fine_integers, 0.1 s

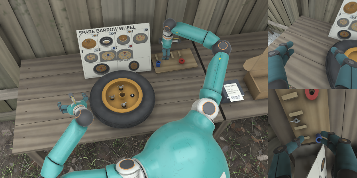R 537 -405 93, 0 1 -100, -80 61 1, 45, tips 0 -31 145, 12 30 147, -12 31 146. L 543 229 199, 81 -11 -58, -14 -99 -1, 105, tips 0 62 145, 12 -60 147, -12 -60 147. Base. Camera -115 394 1246, 42 -36 -84, -64 -77 1
53732,-40472,9299,-13906,28092,157,4451,0,-3118,14546,1151,3029,14685,-1152,3056,14627,54325,22896,19931,27345,-2027,14092,10455,0,6160,14547,1151,-5997,14679,-1152,-6012,14664,0,0,0

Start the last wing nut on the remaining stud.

55501,-45338,8099,-13816,28170,-7,4439,0,-3114,14551,1151,3017,14707,-1151,3045,14634,54325,22883,19928,27347,-2025,14094,10454,0,6181,14499,1151,-6064,14670,-1152,-5991,14666,-7,4,0
